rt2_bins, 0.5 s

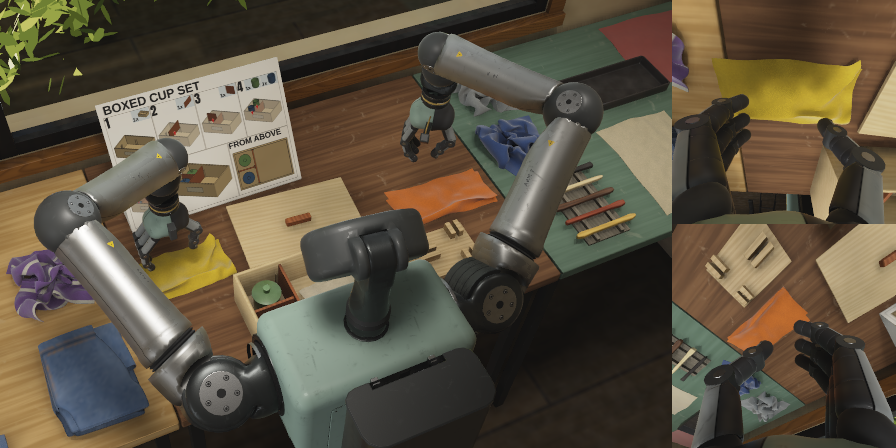R 521 -392 223, 0 0 -100, 59 81 0, 24, tips 0 -22 145, 23 20 147, 0 20 147, -23 20 147. L 566 178 96, 1 1 -100, 0 -100 -1, 79, tips 0 49 145, 23 -48 147, 0 -48 147, -23 -48 146. Base. Camera -525 382 1554, 55 -30 -78, -42 -91 5

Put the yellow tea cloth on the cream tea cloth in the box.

0 128 128 128 128 128 128 205 128 128 128 128 128 128 128 128 128 128 128 128 129 130 92 128 128 128 94 128 128 128 128 128 128 128 128 128 128 128 128 128 128 128
